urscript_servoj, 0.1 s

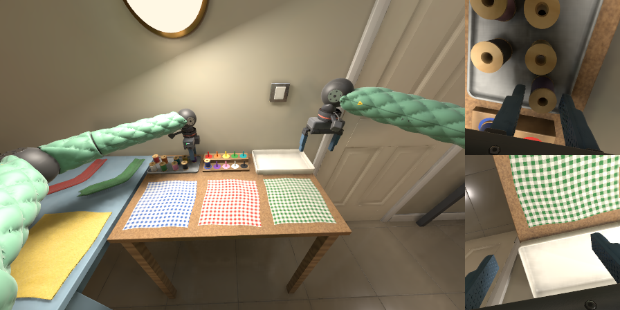R joints 96 67 -85 119 -83 98 -128, 656 -360 194, 0 0 -100, 0 100 0, 110. L joints 82 40 -83 95 83 -92 -36, 834 178 46, 0 0 -100, 100 -1 0, 41. Torso joints 556. Base. Camera 151 -5 532, 81 -3 -58, -4 -100 0
servoj([1.6758, 1.1690, -1.4842, 2.0700, -1.4521, 1.7072, -2.2311]) # right
rq_move(0) # right
servoj([1.4275, 0.7028, -1.4513, 1.6597, 1.4556, -1.5977, -0.6354]) # left
rq_move(160) # left
set_torso([0.556])
set_base([0.000, 0.000, 0.0000])

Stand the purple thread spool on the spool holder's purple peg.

servoj([1.4246, 0.7024, -1.4522, 1.6607, 1.4529, -1.5951, -0.6337]) # left
